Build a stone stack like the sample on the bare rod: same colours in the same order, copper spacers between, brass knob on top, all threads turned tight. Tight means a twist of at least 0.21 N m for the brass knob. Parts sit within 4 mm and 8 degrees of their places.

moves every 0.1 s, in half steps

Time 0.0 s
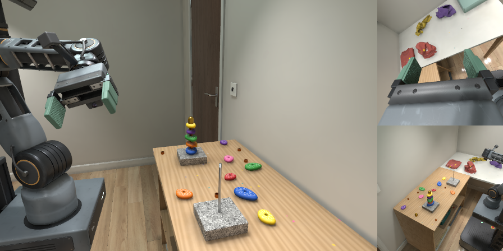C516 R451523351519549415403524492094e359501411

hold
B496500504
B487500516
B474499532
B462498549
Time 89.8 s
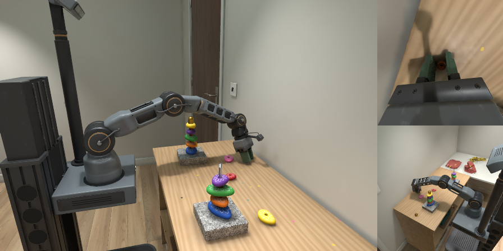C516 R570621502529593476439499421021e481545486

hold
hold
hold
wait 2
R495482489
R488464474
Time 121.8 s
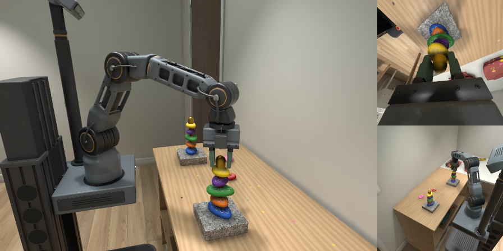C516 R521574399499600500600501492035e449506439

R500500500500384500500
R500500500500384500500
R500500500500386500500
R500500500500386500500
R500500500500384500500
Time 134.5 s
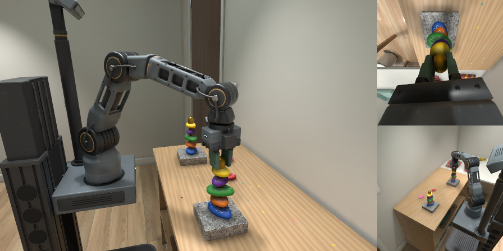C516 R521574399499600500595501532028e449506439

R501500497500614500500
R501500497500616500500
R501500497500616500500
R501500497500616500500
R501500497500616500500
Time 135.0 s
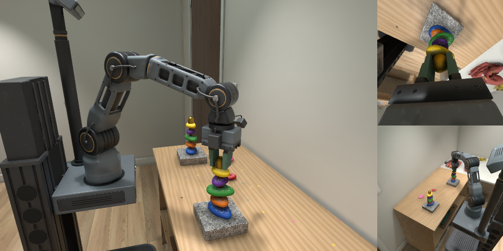C516 R521574399499600500576501436028e449506439

R501500497500616500500
R501500497500614500500
R499500498500616500500
R499500498500608500500
R499500498500570500500
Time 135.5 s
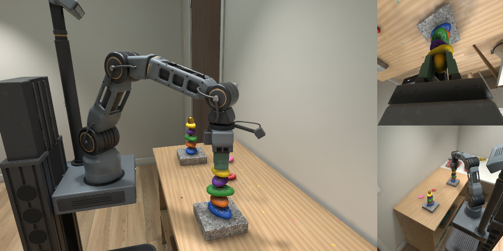C516 R521574399499600500485500401028e449506439

R500500500500528500500
hold
hold
R499500498500500500510
R499500498500500500507
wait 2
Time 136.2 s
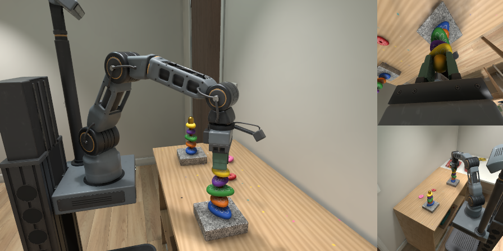C516 R521574399499600500473500404030e449506439

hold
hold
R501500502500492500500
R500500500500454500500
R500500500500412500500
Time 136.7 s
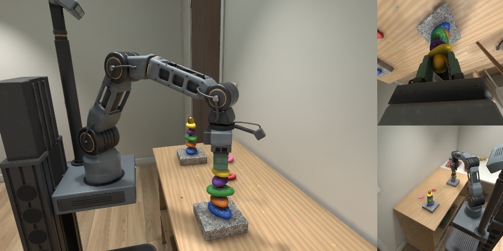C516 R521574398499600500494500400035e449506439

R500500500500390500500
R500500500500386500500
R500500500500384500500
R500500500500384500500
R500500500500384500500
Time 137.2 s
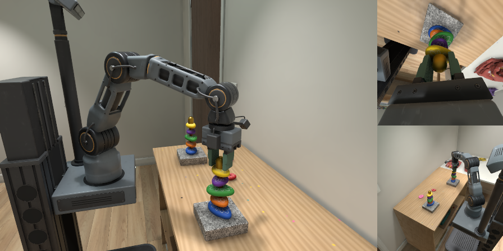C516 R521574398499600500582501443035e449506439

R500500500500384500500
R500500500500384500500
R500498500501386502500
R500498500501386502500
R500500500500384500500
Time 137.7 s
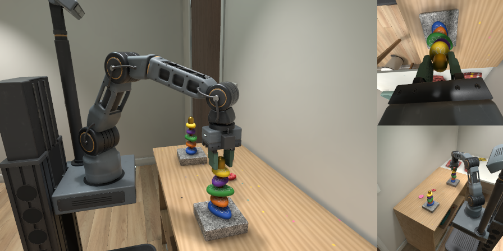C516 R521574399499600500591501542035e449506439

R500502500500384500500
R500500500500384500500
R500500500500384500500
R500500500500386500500
R500500500500384500500
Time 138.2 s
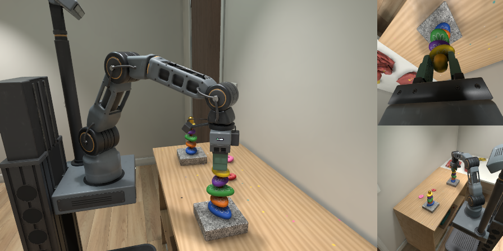C516 R521574398499600500510500600035e449506439

R500500500500386500500
R500500500500386500500
R500500500500384500500
R500500500500384500500
R500500500500386500500
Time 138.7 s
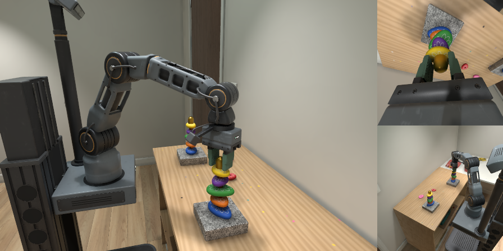C516 R521574398499600500420499560035e449506439

R500500500500384500500
R500500500500384500500
R500500500500384500500
R500498500500386500500
R500498500500386500500
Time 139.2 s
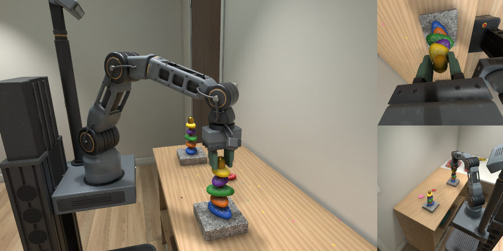C516 R521574398499600500408499462035e449506439

R500500500500392500500
R500500500500430500500
R500500500500472500500
hold
R500500500500500500465
hold
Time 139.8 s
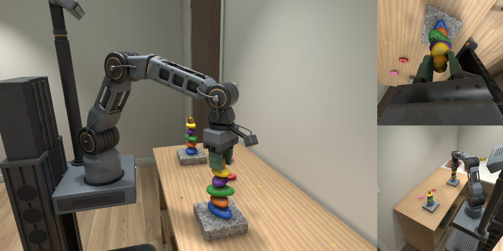C516 R521574398499600500431499427035e449506439

hold
hold
hold
R500500500
hold
hold
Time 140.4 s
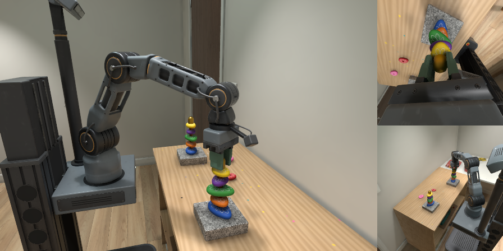C516 R521574399499600500431499427028e449506439

R500500500500546500500
R500500500500592500500
R500500500500614500500
R500500500500616500500
R500500500500616500500
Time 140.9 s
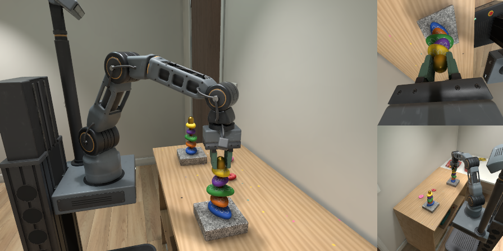C516 R521574399499600500400499491028e449506439

R500500500500616500500
R500500500500616500500
R502500499500614500500
R502500499500616500500
R502500499500616500500
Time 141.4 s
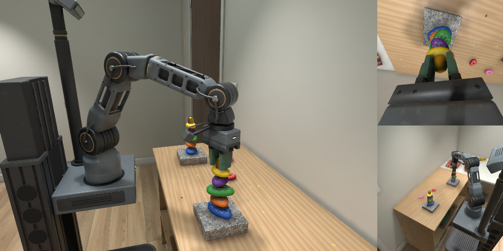C516 R521574399499600500450499587028e449506439

R502500499500614500500
R502500499500616500500
R502500499500616500500
R502500499500614500500
R503500498500616500500
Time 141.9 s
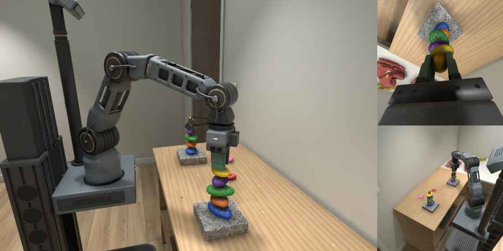C516 R521574399499600500549500587028e449506439

R503500498500616500500
R503500498500616500500
R502500496500614500500
R502500496500614500500
R501500497500616500500
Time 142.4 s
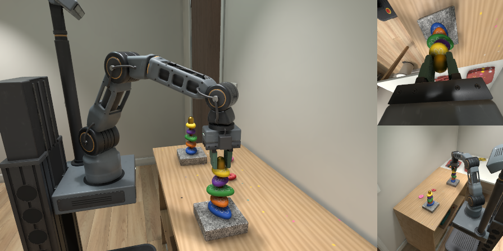C516 R521575399499600500600501502028e449506439

R501500497500616500500
R501500497500614500500
R501500497500616500500
R501500497500616500500
R501500497500614500500
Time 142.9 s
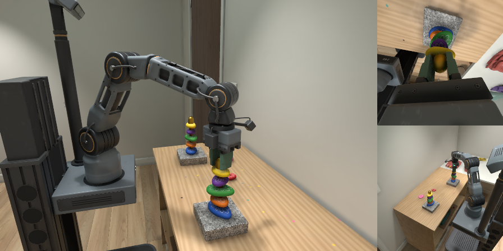C516 R521575399499600500553501415028e449506439

R501500497500616500500
R499500498500616500500
R499500498500608500500
R499500498500568500500
R499500498500528500500
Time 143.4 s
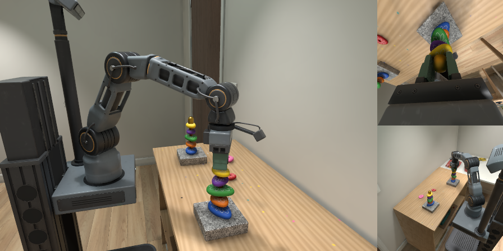C516 R521575399499600500475500403028e449506439

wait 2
R499500498500500500510
R499500498500500500507
hold
R499500498500498500500
hold
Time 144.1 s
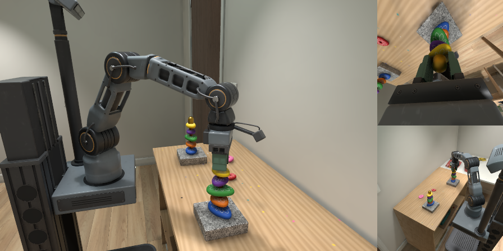C516 R521575398499600500473500404035e449506439

hold
R501500502500492500500
R500500500500458500500
R500500500500420500500
R500500500500398500500
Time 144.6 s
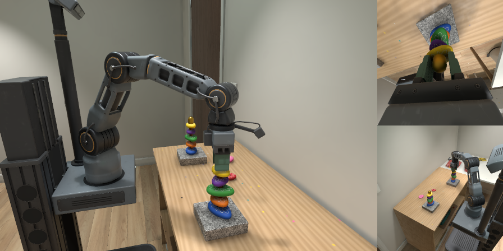C516 R521575398499600500511500401035e449506439

R500500500500394500500
R500500500500394500500
R500500500500394500500
R500500500500394500500
R500500500500394500500
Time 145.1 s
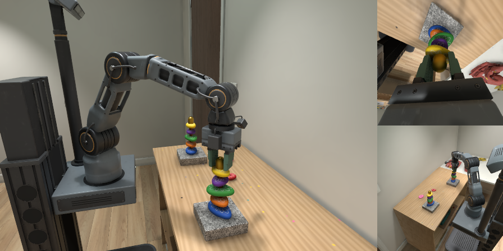C516 R521575398499600500587501451035e449506439

R500500500500394500500
R500500500500394500500
R500500500500394500500
R500500500500394500500
R500500500500394500500
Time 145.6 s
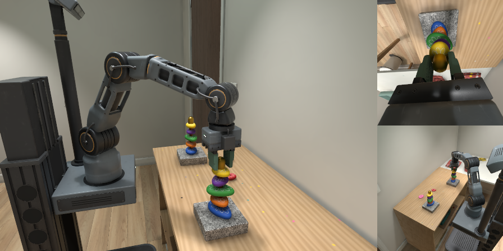C516 R521575398499600500591501543035e449506439

R500500500500392500500
R500500500500394500500
R500500500500394500500
R500500500500394500500
R500500500500394500500
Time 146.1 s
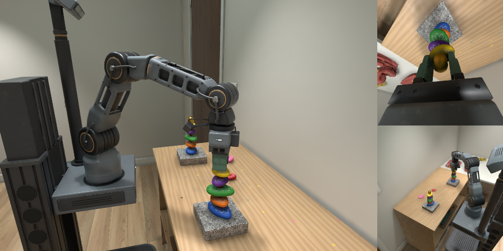C516 R521575398499600500517500599035e449506439

R500500500500394500500
R500500500500402500500
R500500500500436500500
hold
hold
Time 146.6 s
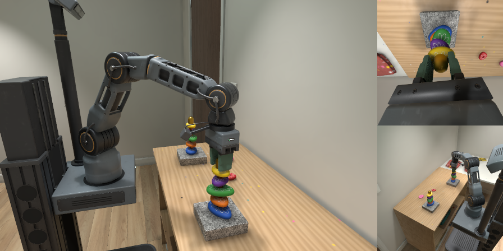C516 R521575398499600501462499592035e449506439

R500500500500500500465
hold
hold
hold
hold
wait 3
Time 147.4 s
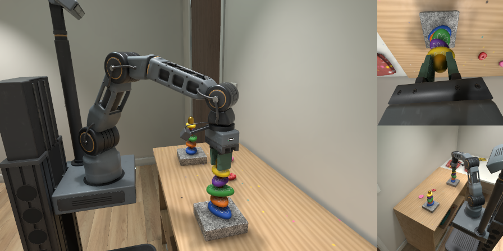C516 R521575399499600501461499592028e449506439

R502500499498544501500
R501500497498586501500
R501500497500608500500
R501500497499608498500
R501500497500610500500
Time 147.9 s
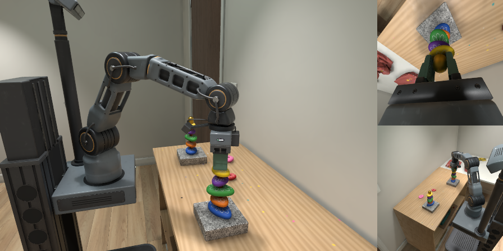C516 R521575399499600501527500596028e449506439

R501500497500610500500
R501500497498612501500
R501500497498610501500
R501500497498610501500
R501500497500610500500
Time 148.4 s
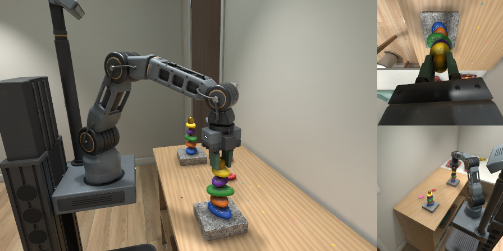C516 R521575399499600500595501532028e449506439

R501500497500610500500
R501500497500608500500
R501500497498592501500
R501500497498578501500
R502500499500570500500
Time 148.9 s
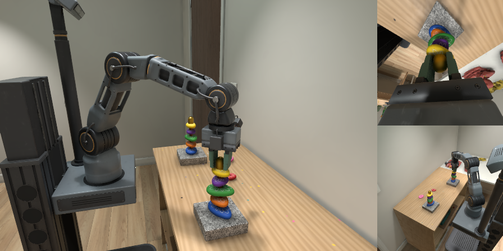C516 R521575399499600500587501450028e449506439

R502500499500568500500
R502500499500568500500
R502500499500564500500
R503500501499542498500
R503500498499520498500
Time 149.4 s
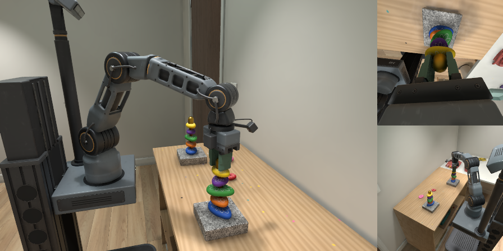C516 R521575399499600500551501414028e449506439

hold
hold
R502500499500520500500
R502500499500534500500
R502500499500528500500
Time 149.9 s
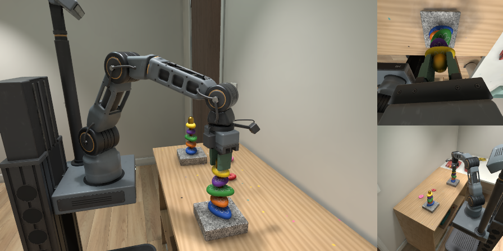C516 R521575399499600500540501408028e449506439

hold
hold
R503500498500504500512
hold
hold
hold
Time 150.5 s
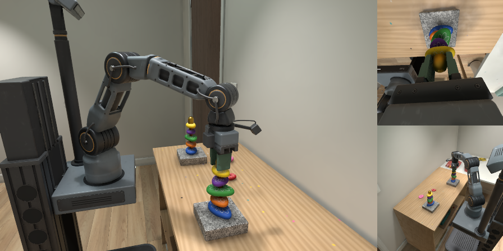C516 R521575399498600500536501407028e449506439

hold
hold
R498496501500500500510
R497478502
R492456506499500498500
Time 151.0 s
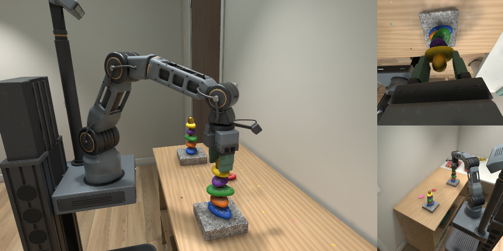C516 R521573398498600500535501406050e449506439

R482434512494500487500
R469420518487500477500
R454418525483500471500
R449428529482500469500
R454446525486500476500
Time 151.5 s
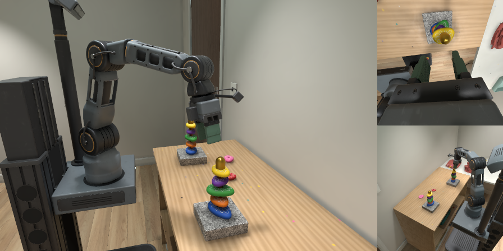C516 R512555403518598489533483407050e430496450

R466462520491500482500
R482482509
hold
R500500500
hold
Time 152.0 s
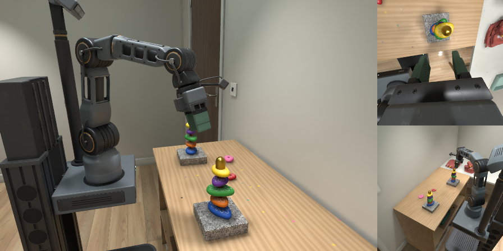C516 R508550406526595485532477408050e421494455

hold
hold
hold
hold
hold
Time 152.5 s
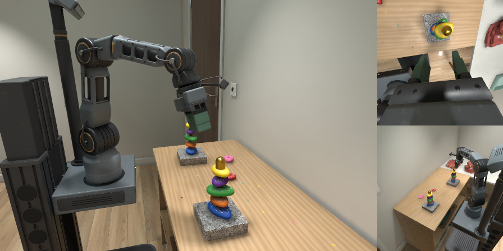C516 R508550406526596485532477408050e421494455

hold
hold
hold
hold
hold
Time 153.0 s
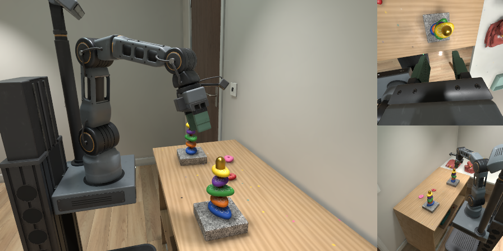C516 R508550406526596485532477408050e421494455

done
